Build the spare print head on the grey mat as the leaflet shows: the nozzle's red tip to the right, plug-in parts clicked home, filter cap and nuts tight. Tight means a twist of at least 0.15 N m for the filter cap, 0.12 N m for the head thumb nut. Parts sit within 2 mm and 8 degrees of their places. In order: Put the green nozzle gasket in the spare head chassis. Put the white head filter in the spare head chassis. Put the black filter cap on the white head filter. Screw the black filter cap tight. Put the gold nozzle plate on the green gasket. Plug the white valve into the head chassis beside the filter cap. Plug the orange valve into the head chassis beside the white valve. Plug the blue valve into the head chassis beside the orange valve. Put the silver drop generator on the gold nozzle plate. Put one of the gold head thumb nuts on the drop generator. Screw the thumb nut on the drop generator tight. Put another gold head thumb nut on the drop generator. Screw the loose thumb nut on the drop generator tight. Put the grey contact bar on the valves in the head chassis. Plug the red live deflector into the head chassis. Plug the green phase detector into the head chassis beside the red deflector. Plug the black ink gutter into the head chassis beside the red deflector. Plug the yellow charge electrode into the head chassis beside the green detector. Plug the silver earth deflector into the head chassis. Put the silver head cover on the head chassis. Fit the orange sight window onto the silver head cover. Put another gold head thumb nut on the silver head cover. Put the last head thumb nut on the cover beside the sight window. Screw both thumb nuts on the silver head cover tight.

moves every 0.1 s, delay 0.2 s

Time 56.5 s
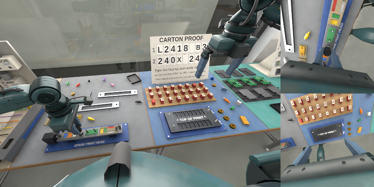C545 R569561335500600500599500513110e622529288 L438610307500600500514500401024e376549265 E492545

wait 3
L500501500
L500502500
L500504500
L501504500
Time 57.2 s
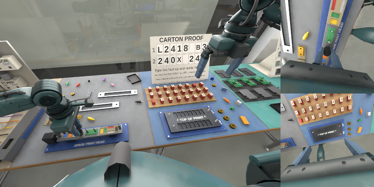C545 R569561335500600500599500513110e622529288 L438610307500600500515500401024e376550265 E492545

L501504500
L500504500
L500504500500500499500
hold
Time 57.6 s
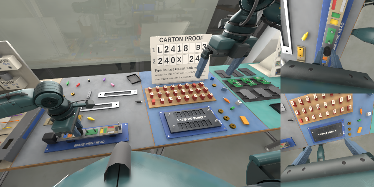C545 R569561335500600500599500513110e622529288 L438612307500600500514500401024e376550265 E492545

L500504500500500500500
hold
hold
L500500500
hold
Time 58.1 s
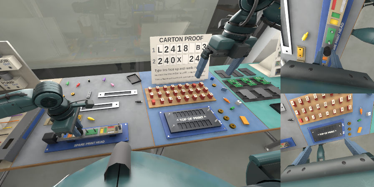C545 R569561335500600500599500513110e622529288 L438612307500600500514500401024e376550265 E492545

hold
hold
L500500500500500500510
L500500500500500500508
hold
